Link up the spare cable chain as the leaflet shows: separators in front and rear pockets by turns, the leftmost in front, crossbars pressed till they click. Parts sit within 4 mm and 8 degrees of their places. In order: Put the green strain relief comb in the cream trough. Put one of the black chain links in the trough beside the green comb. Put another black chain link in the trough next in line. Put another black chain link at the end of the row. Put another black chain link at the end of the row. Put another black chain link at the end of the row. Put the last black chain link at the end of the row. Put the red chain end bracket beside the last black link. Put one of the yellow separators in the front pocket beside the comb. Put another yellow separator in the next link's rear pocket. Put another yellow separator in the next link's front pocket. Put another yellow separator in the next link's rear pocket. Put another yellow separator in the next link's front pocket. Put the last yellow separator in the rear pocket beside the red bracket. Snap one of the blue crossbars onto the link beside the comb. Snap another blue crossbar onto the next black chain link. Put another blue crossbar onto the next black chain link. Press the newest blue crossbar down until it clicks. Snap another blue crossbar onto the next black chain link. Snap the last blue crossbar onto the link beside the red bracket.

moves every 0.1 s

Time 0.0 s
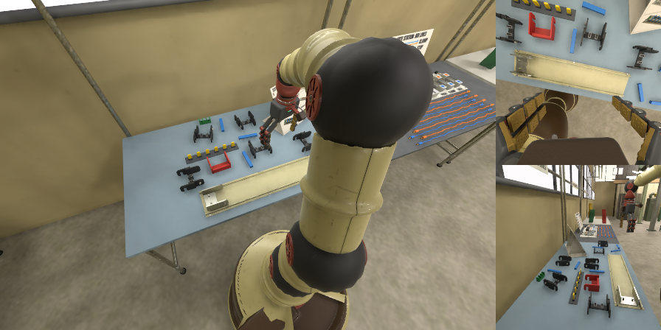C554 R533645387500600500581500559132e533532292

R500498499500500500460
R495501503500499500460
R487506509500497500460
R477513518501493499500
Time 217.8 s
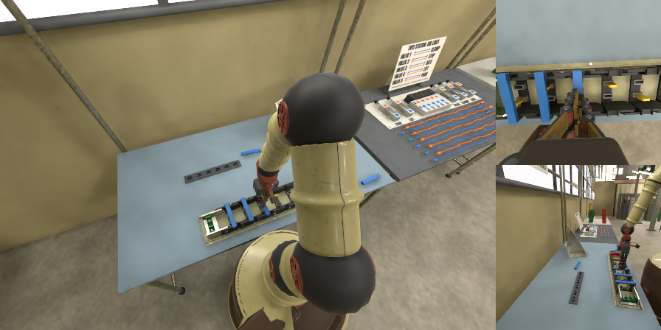C554 R520708348500600500593500536000e528546302

R499479509500498500538
R496477527500492500500
R493483546500484500500
R491492561500476500500
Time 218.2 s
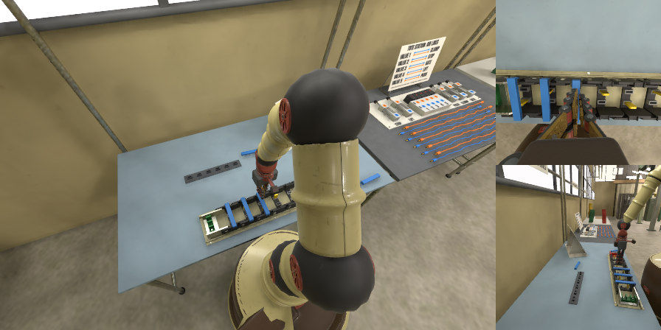C553 R518701359500600500589500546005e528544303

R491497567500470500500
R492500564500466500500
R492500560501465500500
R492500556501465500500
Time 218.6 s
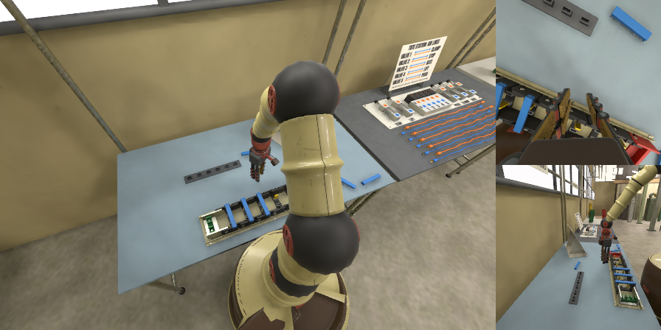C554 R515701383500600499560501580038e526551319

R492499556501465500500
R491500557501465500500
R491501558502465501500
R490501560502466501500
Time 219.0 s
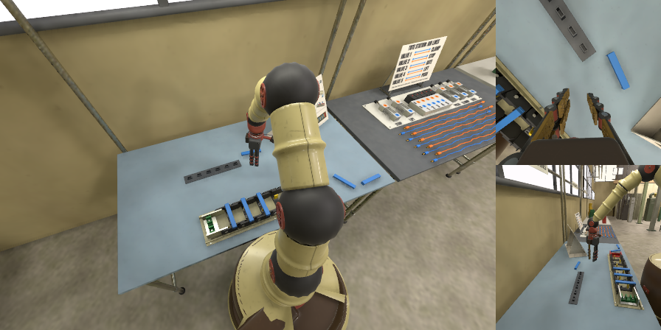C554 R511702407500600499515501599038e523559333

R491502561501468500500
R491503556501474500500
R493506547501481500500
R495507532502489501500
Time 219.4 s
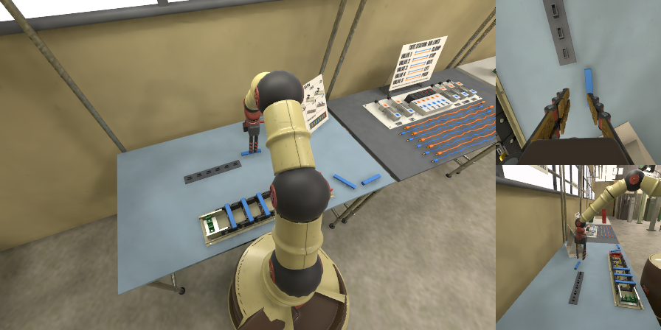C554 R508704429500600498478502598038e521571347

R497507520502495500500
R499504508
hold
hold
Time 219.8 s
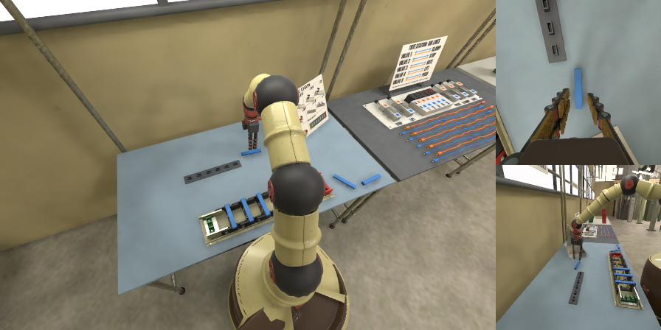C554 R507706435500600499473501596038e521575351

hold
hold
R499509499
R499521499
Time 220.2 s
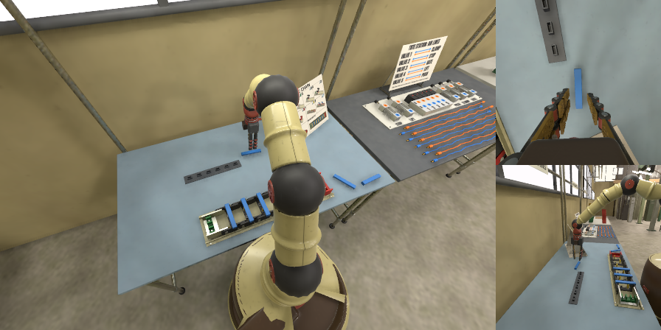C554 R507707435500600500474500596038e521575351

R500532499
R500533500
R500527499
R500519498
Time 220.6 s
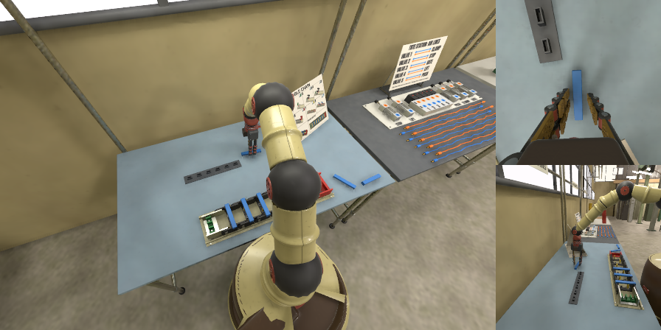C554 R507721435500600499474501596038e520583356

R500508498
R500502498
hold
R500499499500500501473
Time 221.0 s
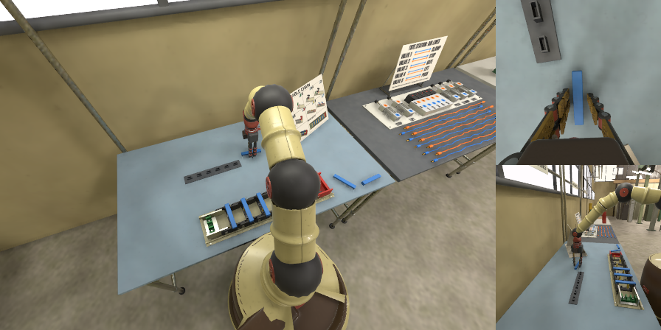C554 R507723435500600500474500596038e520584357

hold
hold
hold
hold
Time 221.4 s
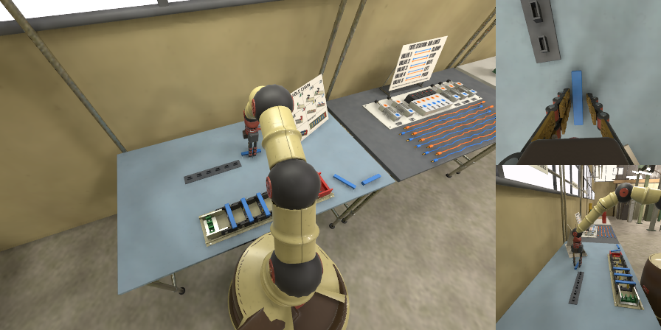C554 R507723435499600500474500596032e520585357

R500498498
hold
hold
hold
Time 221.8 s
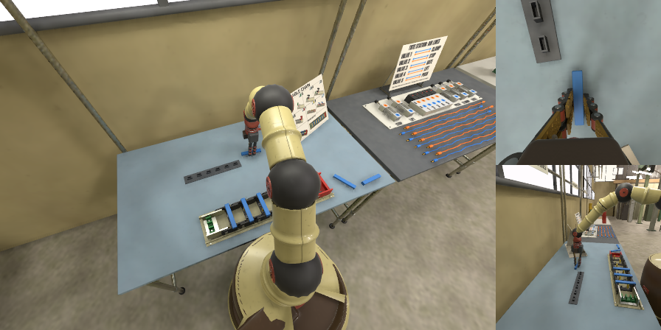C554 R507723435499600500474500596019e520584357

R500498499500500499491
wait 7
R500498498
hold
hold
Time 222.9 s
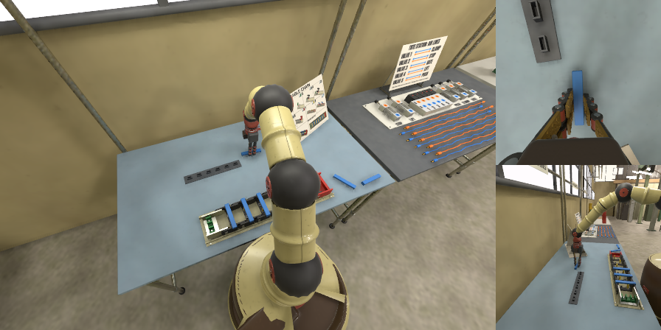C554 R507723435500600500474500596019e520585357

hold
R500485498
R500471496501501500500
R504456487501507501500
R510453472500515500500
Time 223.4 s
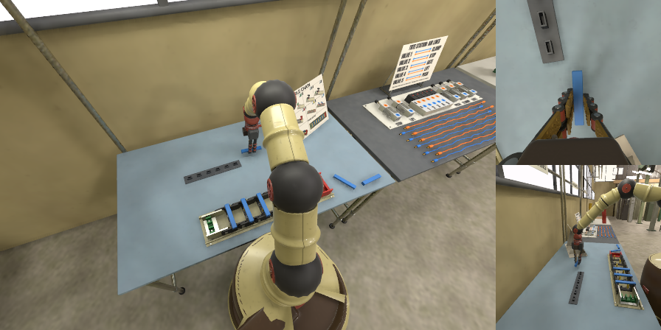C554 R507714433500600501477499597019e521577352

R517460456499523500500
R522473442499530500500
R525487435499534500500
R525493436499536500500
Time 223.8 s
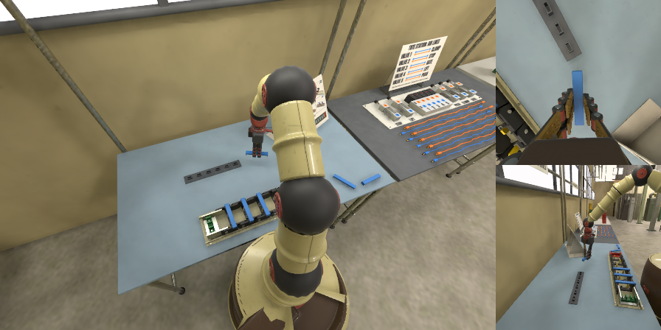C554 R515703413500600502515499599019e526561336

R524497438498536500500
R524498439498537500500
R524498438499537500500
R524498436499536500500
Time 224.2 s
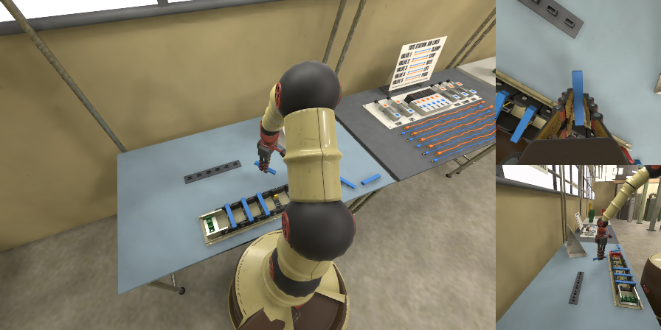C554 R525702389499600501561500579019e530552322

R524498434499534500500
R525499435499532499500
R522501441499526499500
R518504451499518499500
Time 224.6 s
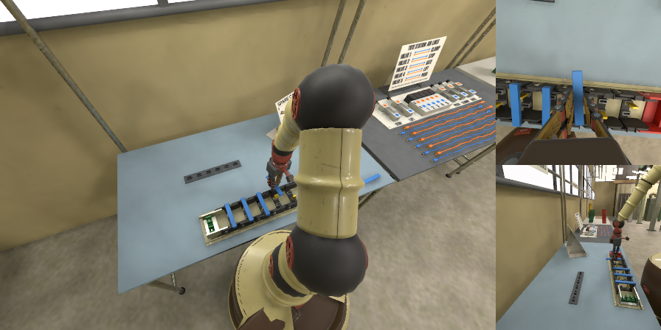C554 R535702365499600501589500546019e534546307

R512509467499510500500
R508512481
R504509492
R501503497499500499500
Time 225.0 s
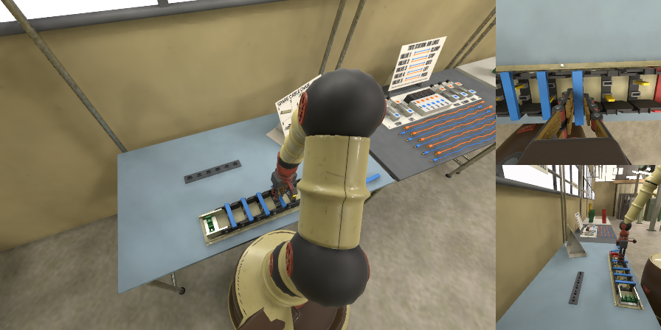C554 R538707356499600500593501538019e536546305

hold
hold
hold
hold
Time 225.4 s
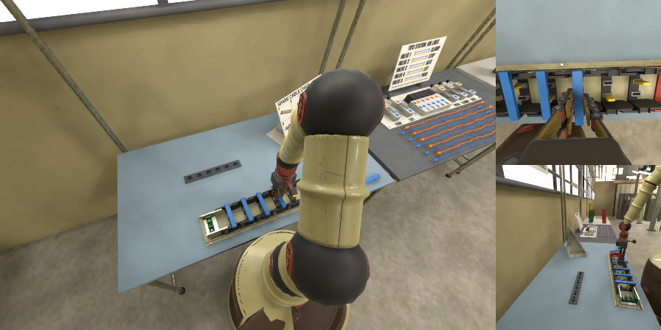C554 R538707356500600500593500537019e536546305

hold
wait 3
R500500499
R501501500501501501500
R501503500
